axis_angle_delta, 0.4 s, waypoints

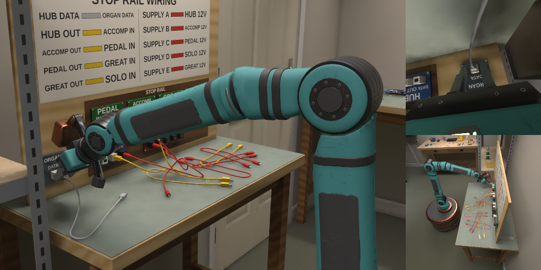R 818 -26 940, 77 -8 -63, 10 99 0, 31. Base. Camera -80 788 1374, 49 -83 -27, -86 -51 1

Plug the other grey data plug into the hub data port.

position: -8.2 -1.8 2.2; rotation: 0.00 0.01 -1.00 24.5
base: 0.0 0.0 0.0
